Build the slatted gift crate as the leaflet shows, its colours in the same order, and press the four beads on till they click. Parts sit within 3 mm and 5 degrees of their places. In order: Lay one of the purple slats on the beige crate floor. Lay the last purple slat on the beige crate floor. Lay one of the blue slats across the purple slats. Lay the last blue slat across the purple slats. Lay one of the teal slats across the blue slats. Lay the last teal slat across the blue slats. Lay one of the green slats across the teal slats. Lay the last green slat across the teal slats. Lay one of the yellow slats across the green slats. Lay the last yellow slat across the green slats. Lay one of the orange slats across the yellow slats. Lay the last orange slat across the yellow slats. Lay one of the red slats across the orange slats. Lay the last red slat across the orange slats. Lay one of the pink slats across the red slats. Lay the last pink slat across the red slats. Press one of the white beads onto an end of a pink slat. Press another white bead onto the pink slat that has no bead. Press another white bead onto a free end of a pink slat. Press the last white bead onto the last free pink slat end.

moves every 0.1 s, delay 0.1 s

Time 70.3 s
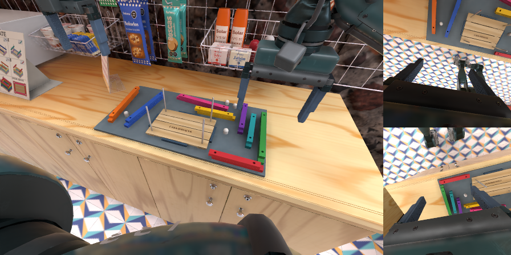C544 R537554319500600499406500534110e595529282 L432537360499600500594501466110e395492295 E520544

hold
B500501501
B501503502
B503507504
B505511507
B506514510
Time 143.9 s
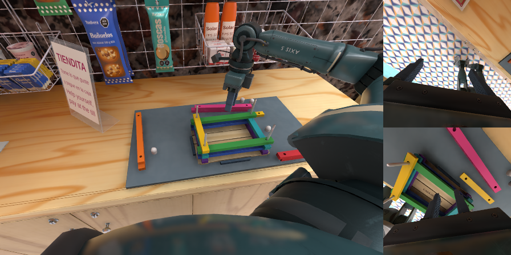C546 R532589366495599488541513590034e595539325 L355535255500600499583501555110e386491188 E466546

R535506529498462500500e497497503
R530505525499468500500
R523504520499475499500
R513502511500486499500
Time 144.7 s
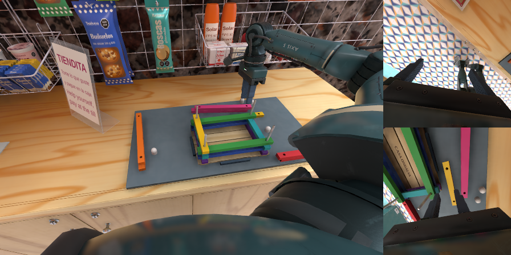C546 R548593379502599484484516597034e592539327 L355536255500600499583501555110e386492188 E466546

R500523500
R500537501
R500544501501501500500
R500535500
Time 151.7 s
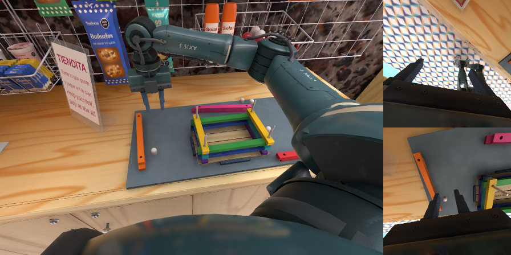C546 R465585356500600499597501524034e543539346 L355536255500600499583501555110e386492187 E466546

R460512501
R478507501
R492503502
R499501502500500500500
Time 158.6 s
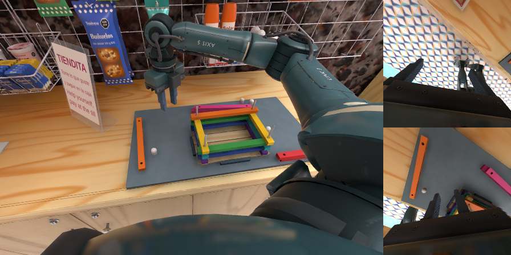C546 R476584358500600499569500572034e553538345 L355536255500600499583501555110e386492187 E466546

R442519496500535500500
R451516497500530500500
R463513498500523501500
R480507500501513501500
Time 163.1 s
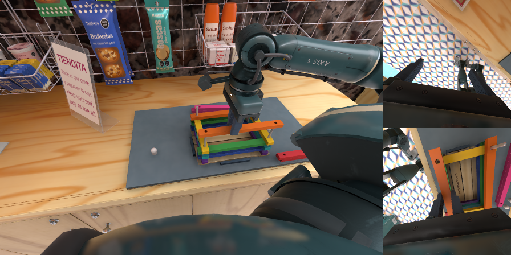C546 R525582330500600500484500599019e600537320 L355536255500600499583501555110e386492187 E466546

R500520500
R500522500
R500520500
R500514500
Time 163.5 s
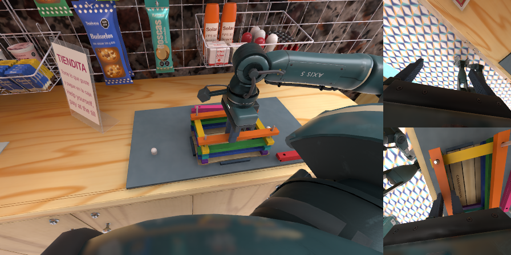C546 R525591330500600499484501599019e600538320 L355536255500600499583501555110e386492187 E466546

R500509500
R500505500
hold
hold
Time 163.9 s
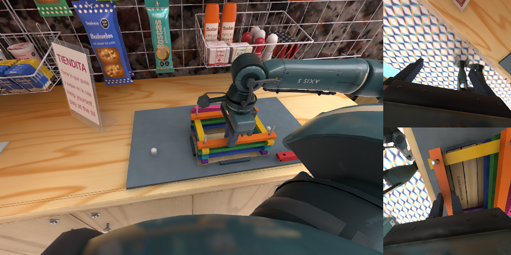C546 R525594330500600500484500599019e600538320 L355536255500600499583501555110e386492187 E466546

R500500500500500500515
R500500500500500500509
hold
hold
R500497500500500500506
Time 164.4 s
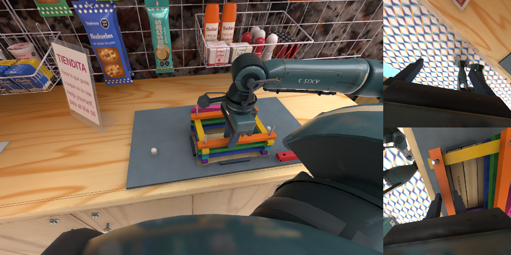C546 R525594330500600500484500599028e600538320 L355536255500600499583501555110e386492187 E466546

R501486500
R506475500
R522470500
R541471501
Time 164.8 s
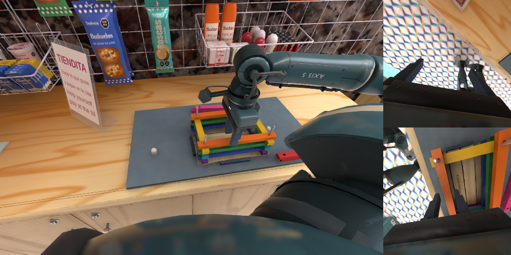C546 R526588330500600500484500599034e601537319 L355536255500600499583501555110e386492187 E466546

R557478501e535493443
R565487500500500499500e533497432
R568497500e526500429
R568506501
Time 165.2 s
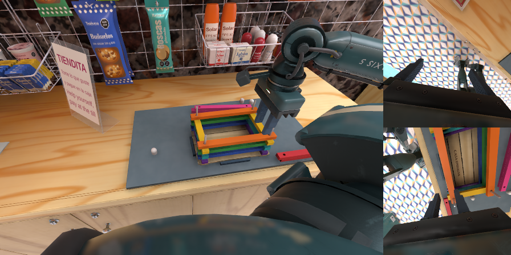C546 R548578330499600500484500599034e615534295 L355536255500600499583501555110e386492188 E466546

R566517502
R562525501
R550524501e500500467
R535518501e499501481
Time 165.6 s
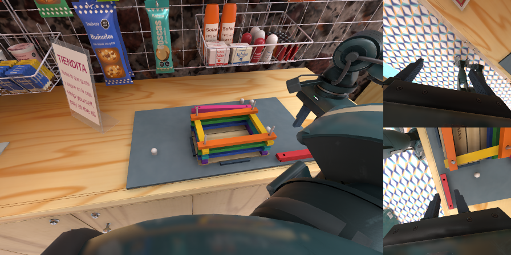C546 R577585331499600500484500599034e620534269 L355537255500600499583501555110e386492187 E466546

R518509501e499501493
hold
hold
R499501500
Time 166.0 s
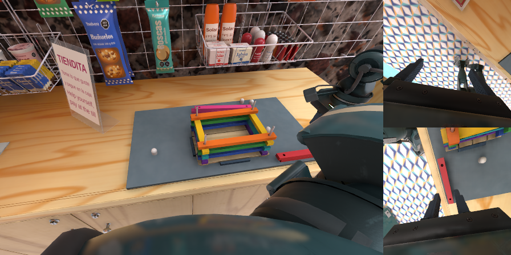C546 R586590331499600500484500599034e620534263 L355537255500600499583501555110e386492187 E466546

R500503500
R500513500
R499526500
R499540500e500503506
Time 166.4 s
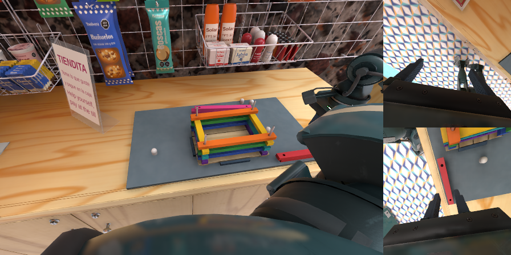C546 R586593331500600500484500599034e620534263 L355537255500600499583501555110e386492187 E466546

R500546500500501500500e500503509
R500533500e500503507
R500516500500500500466e500503504
R500506500
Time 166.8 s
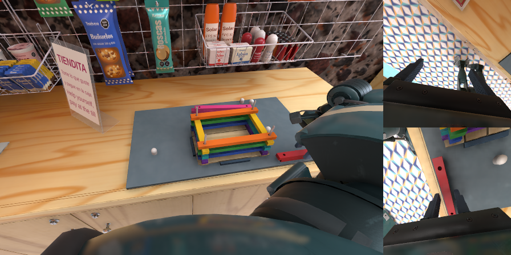C546 R586609331500600499485501599034e620535266 L355536255500600499583501555110e386492187 E466546

hold
hold
R500498500
R500488500
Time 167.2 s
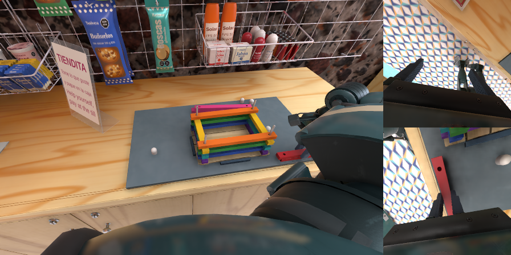C546 R586610331500600500485500599019e620535266 L355536255500600499583501555110e386492188 E466546

R499475500
R497456500500501500500e500498494 Le500499500
R495441500500503500500e499498497
R490435501500506500500e500498506 Le501498499
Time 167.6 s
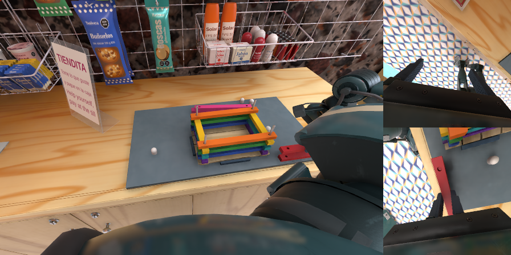C546 R585599331500600500485500599019e620534264 L355536255500600499583501555110e386492187 E466546

R482439502500510500500e500498517
R466456505499518500500
R451475507499526500500
R440492509500533500500e492487554
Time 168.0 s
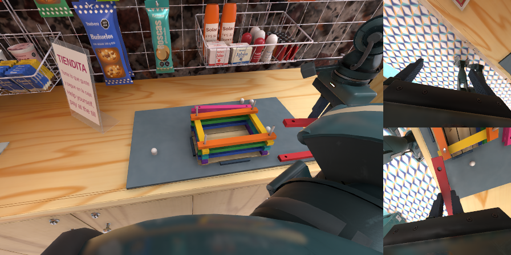C546 R577575332500600500502500600019e620533271 L356536255500600499583501555110e386491188 E466546

R434502510500536501500
R431507510500538502500
R430508510501538502500
R431508510500538501500
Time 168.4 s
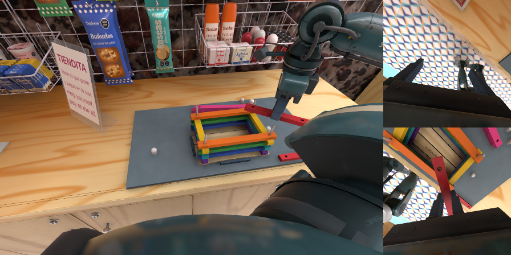C546 R550573336501600499551500586019e613531298 L355536255500600499583501555110e386491188 E466546

R431507510500538501500
R432506510500538501500e445518558
R436506509501536501500e444511546
R450504506501528501500
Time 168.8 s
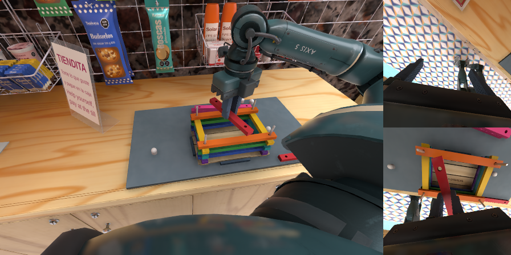C546 R520577340500600499589500545019e592540327 L356536255500600499583501555110e386491187 E466546

R467504504500519501500
R485502503500510501500
hold
hold
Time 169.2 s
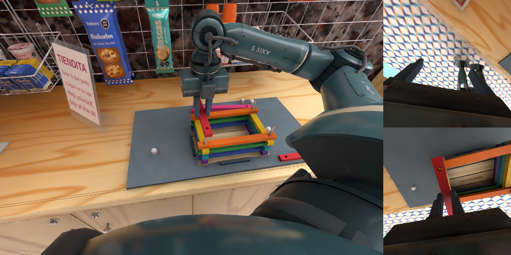C546 R505579342500600499599500516019e578542337 L355537255500600499583501555110e386491187 E466546

hold
R500502500
R499504500500499500500
R500506500
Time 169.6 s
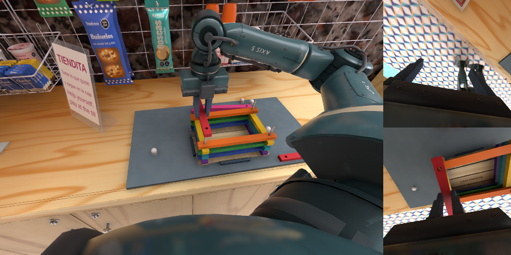C546 R505579342500600500599500516019e578542337 L355536255500600499583501555110e386491187 E466546

R500506500
R500508500
R500511500
R500516500
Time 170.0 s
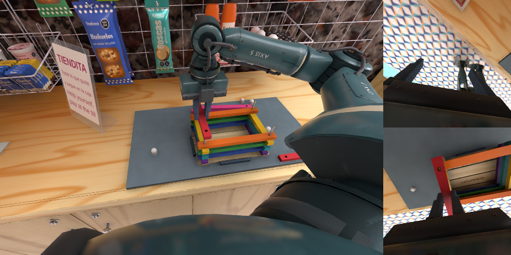C546 R504582342500600500599500517019e578543337 L355536255500600499583501555110e386491188 E466546

R500520500
R500518500
R500513500
R500506500
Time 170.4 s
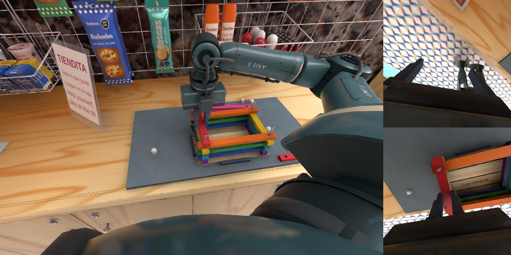C546 R504589342500600499599500517019e579546336 L355536255500600499583501555110e386491187 E466546

R500502500
hold
hold
R500500500500500500515
R500500500500500500509
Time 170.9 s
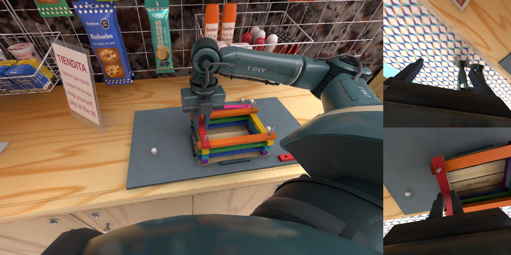C546 R504591342500600500599500517019e579546336 L355536255500600499583501555110e386491187 E466546

hold
hold
R500498500500500500506
R500489499
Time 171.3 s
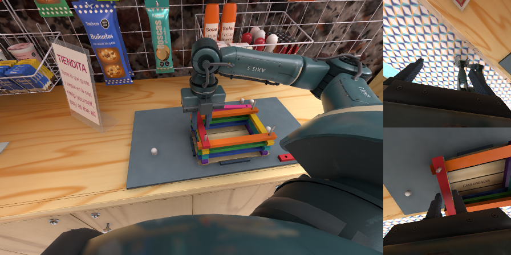C546 R504591342500600500599500517028e579546336 L355536255500600499583501555110e386491187 E466546

R503479499500502500500
R515472498500509500500
R531471496500517500500
R548480493500526500500
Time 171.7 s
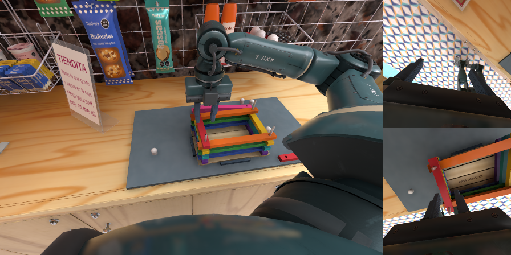C546 R509581342499600500600501508034e581543335 L356537255500600499583501555110e386491187 E466546

R561492491500534500500
R567499491499537500500
R568500490499537500500
R568499490500537499500e542481429
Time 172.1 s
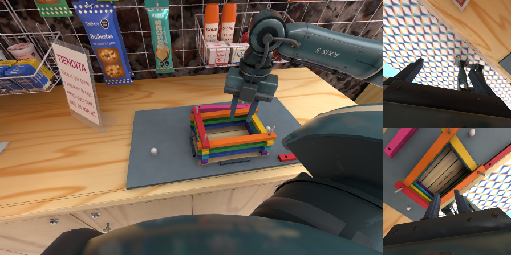C546 R535578338499600500591501458034e603536316 L355536255500600499583501555110e386491187 E466546

R568500490500538499500e532486427
R565507491499537500500
R563516492499535500500
R559526492500532500500
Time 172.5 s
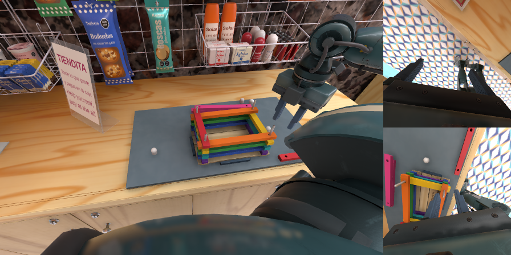C546 R564580334499600499555500416034e617528285 L355536255500600499583501555110e386491188 E466546

R553531493500529499500
R540527494500522499500e500498473
R525518497500514499500
R512509499
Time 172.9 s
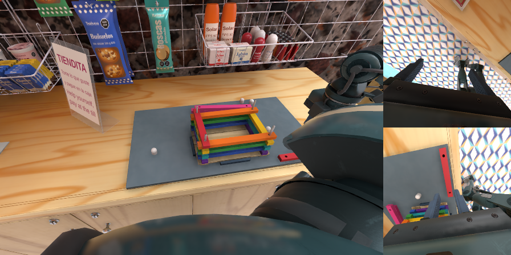C546 R584591331500600500519500402034e619525266 L355536255500600499583501555110e386491188 E466546

R504503499500502500500
hold
hold
R502513501
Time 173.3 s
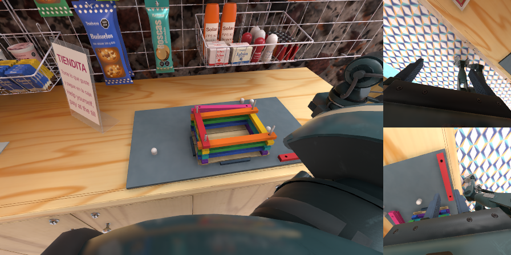C546 R586593331500600500515500401034e619525264 L355536255500600499583501555110e386491188 E466546

R504528502
R506540502
R507544501e501506511
R505533501
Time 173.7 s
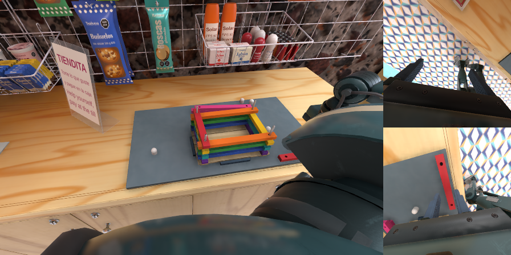C546 R588606331500600499515499401034e619525267 L355536255500600499583501555110e386491188 E466546

R501517501501500500466
R500506500
hold
hold
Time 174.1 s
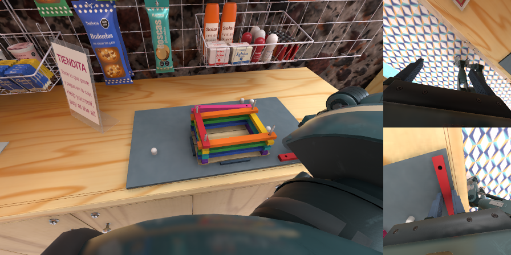C546 R589613331500600500515500401020e619527270 L355536255500600499583501555110e386491188 E466546

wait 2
R499499500500499500500
R497492501500497500500
R495482503500493500500
R490468505499487499500e500499500
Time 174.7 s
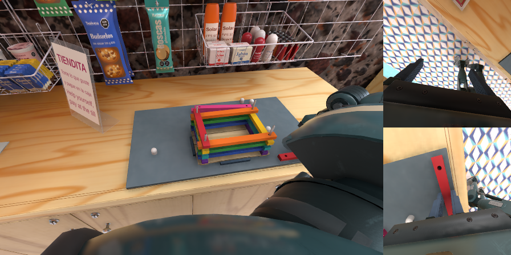C546 R588612332500600500517500401019e619526269 L355536255500600499583501555110e386491188 E466546

R485456507499481499500e501500500
R482452510500476500500e500501506
R480456511500474500500e500503513
R477464512500470500500
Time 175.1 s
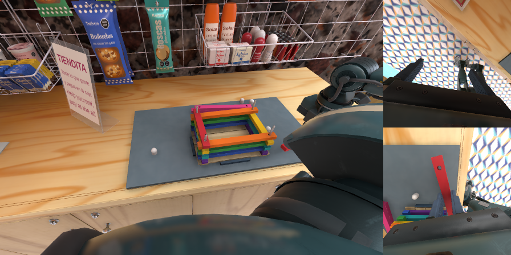C546 R583595335500600500543500409019e619526270 L355536255500600499583501555110e386491188 E466546

R474471514499467500500
R473477515499466500500
R472481515500465500500
R472487515500464500500e493508534
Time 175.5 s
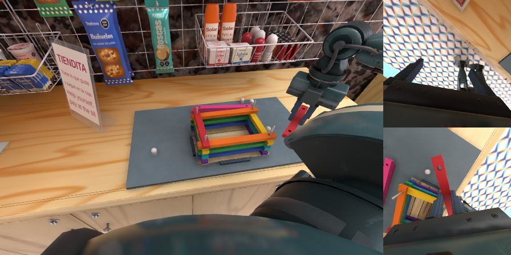C546 R572581341500600499579500439019e618528281 L355536255500600499583501555110e386491188 E466546

R472493515500464500500e491511535
R472498516500465500500
R474502515500467500500
R481503510501475500500
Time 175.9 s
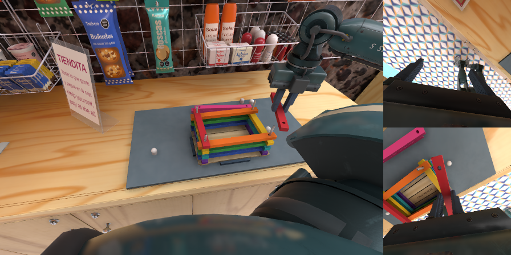C546 R560577347500600499599500489019e614532296 L355536255500600499583501555110e386491187 E466546

R488501506501483500500
R494500503500492500500
R498500501500498500500
hold
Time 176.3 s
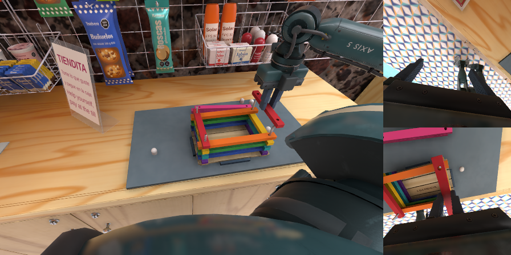C546 R554578350500600500599500516019e611533303 L355536255500600499583501555110e386491188 E466546

R500500500
hold
R500503500
R500505499
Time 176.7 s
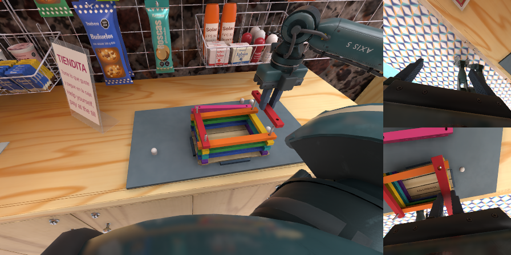C546 R554578351500600500599500516019e612533303 L355536255500600499583501555110e386491187 E466546

R500506499
R500506500
R500508500
R500511500
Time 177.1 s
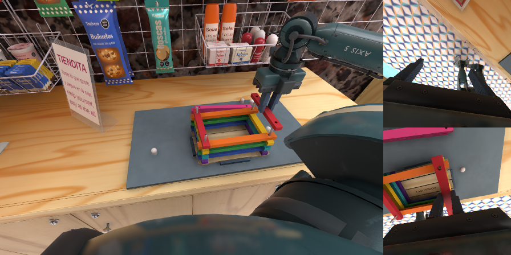C546 R554581350500600500599500516019e612533302 L355536255500600499583501555110e386491187 E466546

R500516500
R500520500
R500518500
R500513500
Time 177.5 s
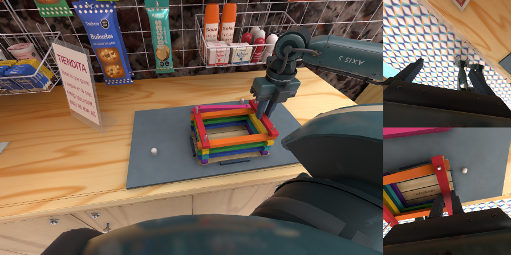C546 R554588350500600500599500516019e612532302 L355536255500600499583501555110e386491187 E466546

hold
hold
R500500500
hold
R500500500500500500514
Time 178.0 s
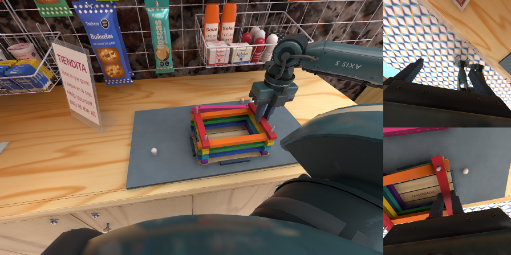C546 R554591350500600500599500516019e612532302 L355536255500600499583501555110e386491187 E466546

R500500500500500500509
hold
hold
R500498500500500500506
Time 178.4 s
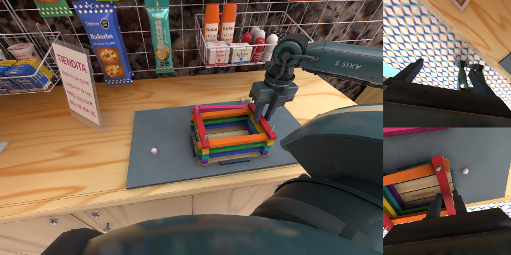C546 R554591350500600500599500516028e612532302 L355536255500600499583501555110e386491187 E466546

R500488501
R498476503500497500500
R491471511500488500500
R484473521500478500500
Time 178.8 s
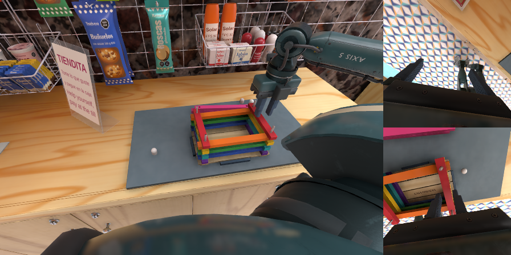C546 R553584351500600500598500520028e612532303 L355536255500600499583501555110e386491188 E466546

R479485529500470500500
R475497534500465499500
R474506535500463499500
R473511535500463500500
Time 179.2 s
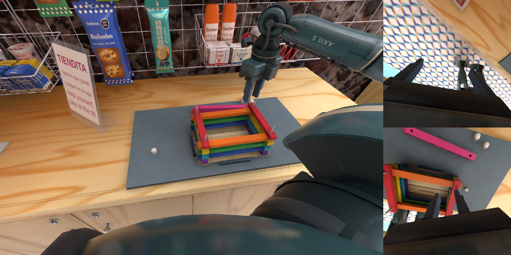C546 R543579364500600500578500562034e603536316 L355536255500600499583501555110e386491187 E466546

R474514535500463500500
R474516535501463500500e470507526
R474516535501463500500
R475515534501465500500
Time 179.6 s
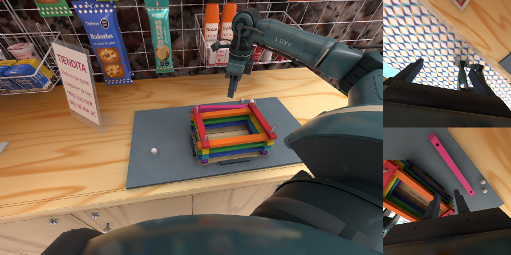C546 R532585379500600499533501594034e590540329 L355536255500600499583501555110e386491187 E466546

R480513527501472500500
R487510518501481500500
R494505509501490500500
hold
